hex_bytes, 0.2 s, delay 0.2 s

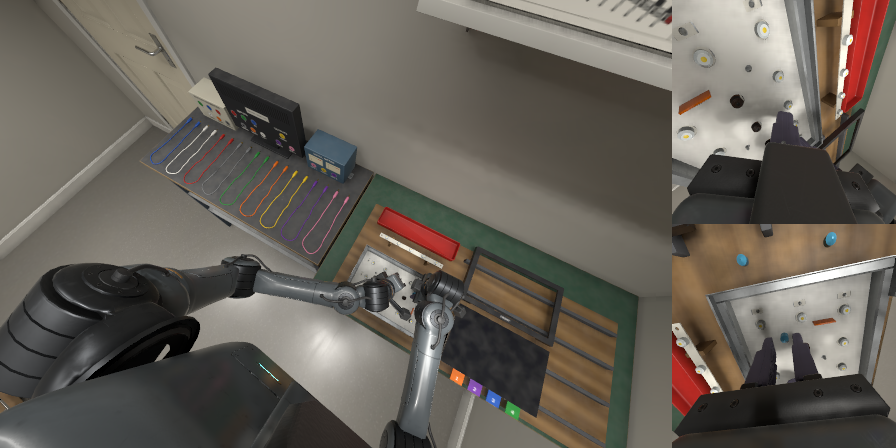R 276 796 56, 0 100 0, -50 0 -87, 25. L 207 799 95, 50 82 27, 72 -57 40, 0. Base. Camera 868, 0 93 36, 100 0 0

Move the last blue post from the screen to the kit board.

8007FB877800800800BC07FA7C3852800800800FFF800800800
